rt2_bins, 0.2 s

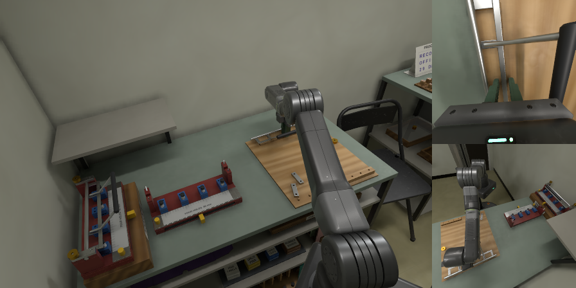R 461 -632 33, 0 1 -100, -80 60 0, 21. Base. Camera 107 386 851, 47 -62 -63, -84 -54 -10

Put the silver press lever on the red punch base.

0 128 128 128 128 127 128 255 128 128 128
